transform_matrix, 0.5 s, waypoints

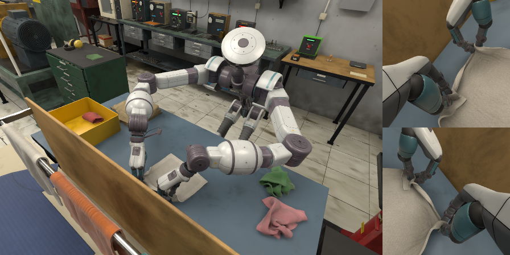R 934 -73 43, 0 2 -100, 83 55 1, 1, tips 20 49 152, 29 71 154, 6 70 154. L 928 100 37, -1 0 -100, -85 53 1, 0, tips 23 -50 152, 31 -70 154, 6 -66 153. Base. Camera 1312 462 825, -65 -45 -61, -60 80 5
right matrix: -0.554 0.832 0.004 0.934 0.832 0.554 0.015 -0.073 0.010 0.012 -1.000 0.043; gripper: 0.001; thumb: 0.020 0.049 0.152; index: 0.029 0.071 0.154; middle: 0.006 0.070 0.154
left matrix: -0.529 -0.849 -0.008 0.928 -0.849 0.529 -0.001 0.100 0.006 0.006 -1.000 0.037; gripper: 0.000; thumb: 0.023 -0.050 0.152; index: 0.031 -0.070 0.154; middle: 0.006 -0.066 0.153
base: 0.000 0.000 0.000

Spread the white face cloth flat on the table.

right matrix: -0.554 0.833 0.004 0.935 0.833 0.554 0.010 -0.074 0.006 0.009 -1.000 0.042; gripper: 0.008; thumb: 0.022 0.044 0.153; index: 0.030 0.072 0.154; middle: 0.006 0.072 0.155
left matrix: -0.528 -0.849 -0.008 0.929 -0.849 0.528 0.003 0.102 0.002 0.008 -1.000 0.036; gripper: 0.009; thumb: 0.021 -0.043 0.154; index: 0.030 -0.072 0.155; middle: 0.006 -0.071 0.154
